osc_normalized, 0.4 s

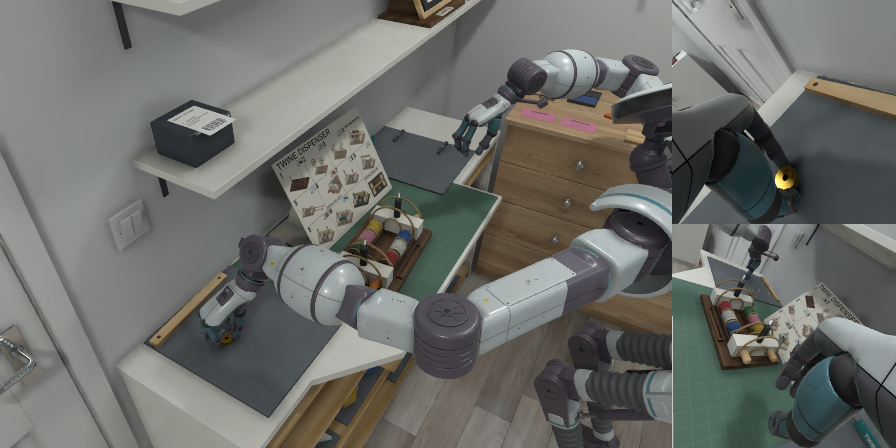R 624 -2 213, 7 16 -98, 41 89 18, 28, tips 21 34 153, 30 82 155, 6 82 154. L 688 864 29, 0 0 -100, -12 -99 0, 16, tips 21 -32 153, 23 -82 155, 9 -55 78. Base. Camera -92 1229 1034, 57 -53 -63, -69 -73 -1

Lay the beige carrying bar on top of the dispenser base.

[0.000, 0.000, 0.000, 0.000, 0.000, 0.000, 0.52, 0.000, 0.000, 0.000, 0.000, 0.000, 0.000, 0.000, 0.000, 0.000, 0.002, 0.002, 0.034, 0.000, 0.000, 0.000, 0.61, 0.000, 0.017, 0.000, 0.000, -0.026, -0.002, -0.003, 0.008, 0.075, 0.000, 0.000, 0.000]
